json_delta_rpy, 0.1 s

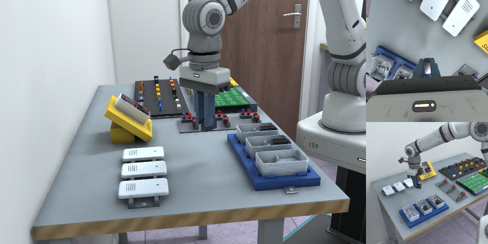R 580 -98 920, 0 -1 -100, 3 -100 1, 16. Camera 1133 454 1200, -62 -70 -34, -74 67 -3

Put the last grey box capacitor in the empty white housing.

{"arm": {"position": {"x": -5.4, "y": 19.0, "z": -0.1}, "rotation": {"roll": 0.0, "pitch": 0.2, "yaw": -4.9}, "grip": 0.09}}
